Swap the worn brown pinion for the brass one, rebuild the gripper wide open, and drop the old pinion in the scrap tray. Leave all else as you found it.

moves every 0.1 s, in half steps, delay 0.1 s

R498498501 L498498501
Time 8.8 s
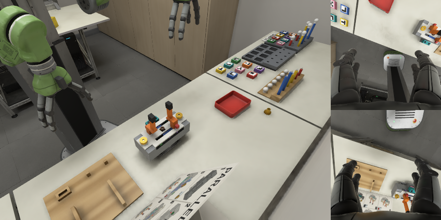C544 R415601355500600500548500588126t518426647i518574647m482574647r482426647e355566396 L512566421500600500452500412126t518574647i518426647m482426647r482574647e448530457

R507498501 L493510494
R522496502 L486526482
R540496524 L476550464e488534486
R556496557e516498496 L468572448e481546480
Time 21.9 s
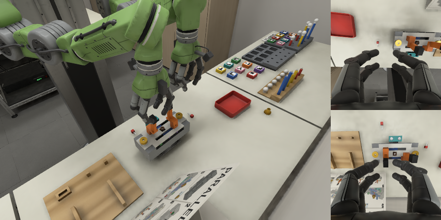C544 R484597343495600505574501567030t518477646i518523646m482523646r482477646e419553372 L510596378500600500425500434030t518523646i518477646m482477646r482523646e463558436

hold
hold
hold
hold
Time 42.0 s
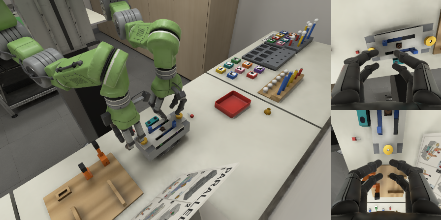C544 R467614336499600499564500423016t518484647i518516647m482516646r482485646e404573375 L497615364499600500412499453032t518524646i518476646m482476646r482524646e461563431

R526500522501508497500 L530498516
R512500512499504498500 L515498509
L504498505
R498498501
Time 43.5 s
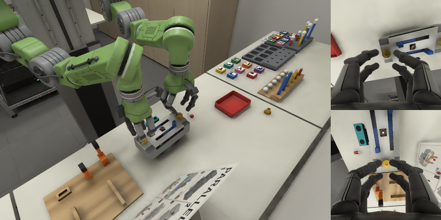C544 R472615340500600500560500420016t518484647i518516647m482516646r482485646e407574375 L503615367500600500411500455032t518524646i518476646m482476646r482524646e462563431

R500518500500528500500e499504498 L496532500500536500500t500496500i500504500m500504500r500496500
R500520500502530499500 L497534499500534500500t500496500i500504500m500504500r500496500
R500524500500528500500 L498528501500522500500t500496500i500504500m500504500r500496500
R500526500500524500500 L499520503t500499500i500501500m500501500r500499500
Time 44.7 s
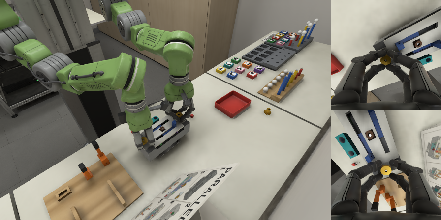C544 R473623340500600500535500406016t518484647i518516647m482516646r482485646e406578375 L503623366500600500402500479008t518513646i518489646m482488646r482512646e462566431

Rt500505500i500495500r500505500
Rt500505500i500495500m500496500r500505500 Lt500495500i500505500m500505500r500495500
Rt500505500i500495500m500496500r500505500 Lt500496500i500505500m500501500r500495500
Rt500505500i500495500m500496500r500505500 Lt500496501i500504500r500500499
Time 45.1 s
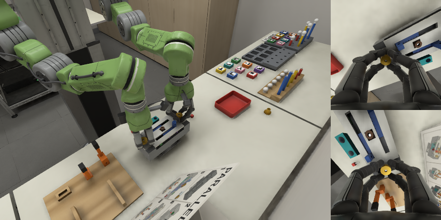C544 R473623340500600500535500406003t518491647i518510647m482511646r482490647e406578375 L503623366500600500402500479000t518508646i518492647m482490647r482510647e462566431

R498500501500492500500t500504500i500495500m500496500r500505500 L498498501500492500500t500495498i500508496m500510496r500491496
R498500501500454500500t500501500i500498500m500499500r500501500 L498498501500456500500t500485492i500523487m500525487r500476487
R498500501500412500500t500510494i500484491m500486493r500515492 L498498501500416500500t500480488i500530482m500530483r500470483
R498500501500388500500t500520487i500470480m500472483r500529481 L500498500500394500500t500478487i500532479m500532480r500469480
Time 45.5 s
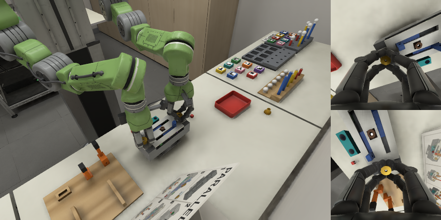C544 R473623340500600500553500415000t518494647i518507647m482508646r482492647e406577375 L503623366500600500409500460000t518506646i518495646m482494646r482505645e462567431

R498498501500384500500t500530479i500458467m500461470r500541468 L500498500500388500500t500477486i500533477m500533478r500468479
R499496503500384500500t500529480i500460468m500463471r500539469 L498498501500386500500t500474483i500537473m500537474r500465475
R499496503500384500500 L498498501500388500500t500472481i500540469m500540470r500462471
R499498503500384500500 L498498501500388500500t500471480i500541467m500541468r500460469
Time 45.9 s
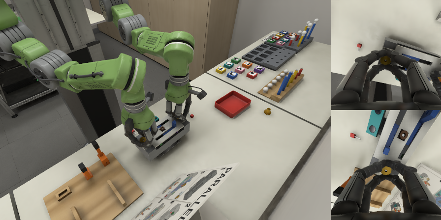C544 R473623340500600500598500481000t519497645i518504645m482504644r482496645e405574375 L503623366500600500464500407000t519505646i518496646m482495645r482504645e462571431

R499498503500384500500 L498498501502388499500
R499498503500384500500 L498498501502388499500r500461469
R499498503500382500500t499527481m500465473 L498498501500388500500
R499498503500382500500 L498498501500388500500
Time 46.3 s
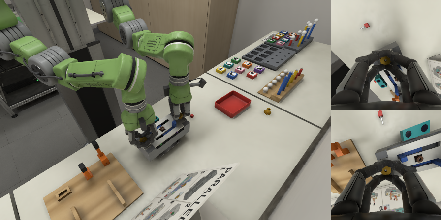C544 R473623340500600500581500559000t519498644i518504646m482503643r482496645e405571376 L503623366500600500542500409000t519503645i518498645m482495645r482504645e462574431

R499498503500384500500i500459467 L498498501500388500500
R499498503500384500500 L498498501500388500500
R498498501500384500500i500459466r500540467 L498498501500388500500
R498500501500384500500 L498498501500388500500
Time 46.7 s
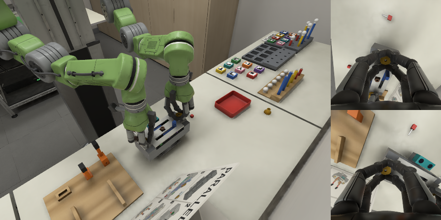C544 R473623340500600500511500599000t519499643i518505647m482503643r482495646e405568376 L503623366500600500594500466000t520504645i518498645m482495645r482504645e463578430

R498500501500384500500 L498498501500388500500
R498498501500382500500 L498498501500388500500
R499498503500382500500t499525483i500457465 L498498501501388502500
R499498503499384498500 L498498501501388502500
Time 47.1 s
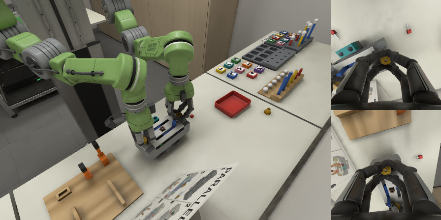C544 R473623340499600500434500575000t519500643i518507647m482503643r482494646e405565376 L503623366500600500590500543000t520504645i518498645m482495645r482504645e463581429

R499498503499384498500i500456464 L498498501500388500500
R498500501500384500500 L498498501500388500500i500538469
R498498501500384500500e503462497 L498498501500388500500
R498498501500384500500 L498500501500386500500
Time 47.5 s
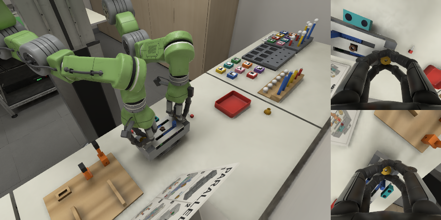C544 R473623340500600500400500503000t519500643i518507648m482503643r482494646e404561376 L503623366500600500532500595000t520505645i518498645m482495645r482504645e464584429

R499498503500384500500i500456464r500541467e502480499 L498498501500388500500
R499500503500382500500t499524484i500456465m500465474r500540468 L498498501500388500500e504506494
R498500501500382500500t499524483i500455464m500465473r500541467e502504499 L498500501500388500500e504498498
R498500501502384499500m500464473 L498498501500388500500
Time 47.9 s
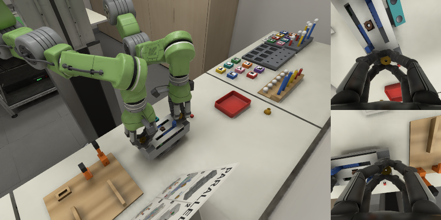C544 R473623340500600500430500428000t519500643i518508648m482503643r482494646e404558376 L503623366500600500455500589000t520505645i518499645m482495645r482504645e464585428

R499500503502392499500 L498500501500396500500
R499500503500430500500 L498498501500432500500
R498500501500470500500 L498498501500472500500
Rm500466473 Lt498470479
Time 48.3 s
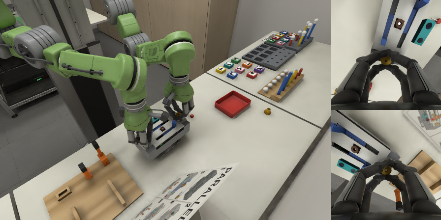C544 R473623340500600500484500401000t519500643i518508648m482502643r482496646e404557376 L503623366500600500412500548000t520506646i518499644m482495645r482504645e464586428

hold
R499498503500504500500m500466474r500540468 L498498501500502500500t498470479i500537470
R498490501500516500500t499516490i500465475m500475483r500531478 L497490499500516500500t499477486i500527480m500531479r500470480
R500482500500534500500t499500499i500487491m500494497r500510493 L497482499498534501500t499493495i500506495m500510494r500491494
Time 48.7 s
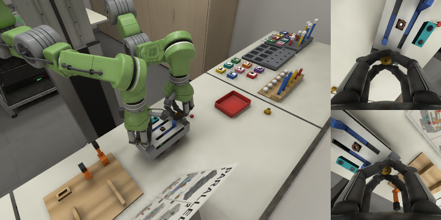C544 R472623340500600500484500401000t519500643i518508648m482502643r482495646e404557376 L503623366500600501413500549000t519507646i518499644m482495645r482504645e464585428

R500482500500566500500t499488503i500504498m500510503r500494499 L497482499498562501500t499507500i500489502m500492501r500509501
R498490501500594500500t500486504i500508500m500512504r500491501 L496490502499584498500t499508501i500487503m500490502r500511502
R498498501500610500500 L496496502499596498500m500492502
R498500501500612500500 L498498501500598500500
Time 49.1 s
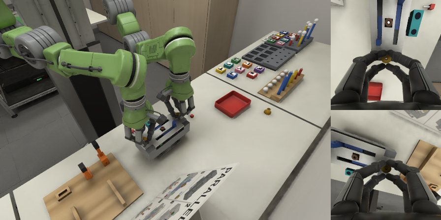C544 R473621340500600501437500422007t519489646i518511646m482511646r482489646e404559376 L503621366500600500444500583007t518513646i518490646m482489646r482511645e464583428

R498498501498614501500 L501498502500600500500
R498498501498614501500m500501500 L501500502500600500500
R498498501500612500500 L499498503500600500500
R498500501500612500500 L496498502500598500500
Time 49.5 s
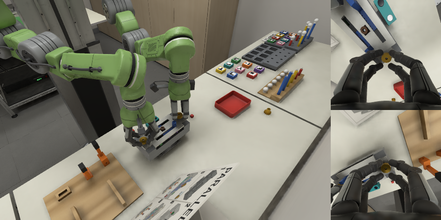C544 R473621339500600500400500491012t519486647i518514647m482514647r482487647e405563376 L503621366500600500512500599012t518514647i518486646m482486647r482513646e464581429

R498500501500612500500 L498498501499598498500
R499500503500612500500 L498500501499598498500
R498498501500612500500 L498498501500598500500
R499498503500612500500 L498498501500598500500
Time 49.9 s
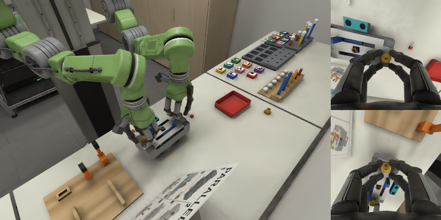C544 R473621340500600500424500565012t519486647i518514647m482514647r482487647e405567376 L503621366500600500573500568012t518514647i518486646m482486647r482513646e463578429

R498498501500612500500 L498498501500600500500
R498500501500612500500 L499498503499600498500
R496500502500612500500 L499498503499598498500
R498500501500612500500 L498498501500598500500
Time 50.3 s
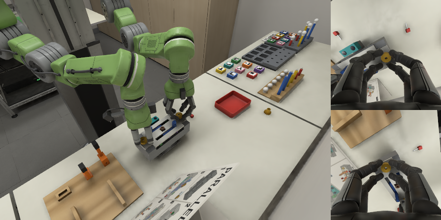C544 R473621339500600500493500600012t519486647i518514647m482514647r482487647e405571376 L503621366500600500600500504012t518514647i518486646m482486647r482513646e463575430

R498498501500612500500 L498498501500598500500
R498498501500612500500 L498500501500600500500
R499498503500612500500 L498500501500600500500
R499498503500612500500 L498498501499600498500
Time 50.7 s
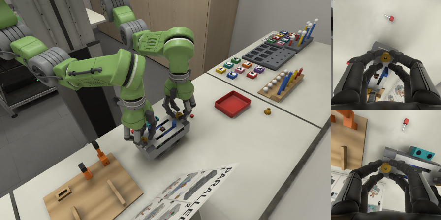C544 R473621339500600500567500575012t519486647i518514647m482514647r482487647e406575375 L503621366500600500579500439012t518514647i518486646m482486647r482513646e463572430

R498500501500612500500 L499498503497598499500
R498498501502612499500 L499498503500598500500
R498498501500612500500 L499498503500598500500
R498498501500612500500 L496498500500600500500
